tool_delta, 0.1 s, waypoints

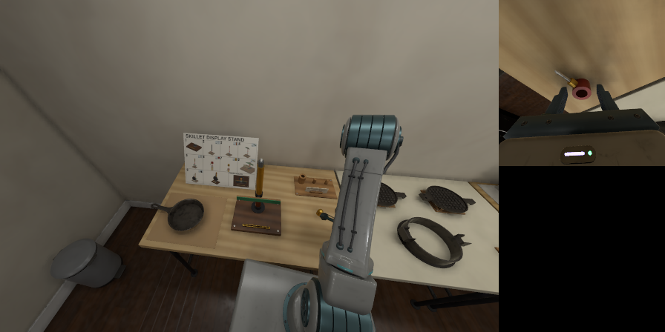R 409 771 260, 22 96 -18, 62 0 79, 56. Base. Camera 792, 0 71 70, 100 0 0

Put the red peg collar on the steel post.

R499499507499500499500 B501500500
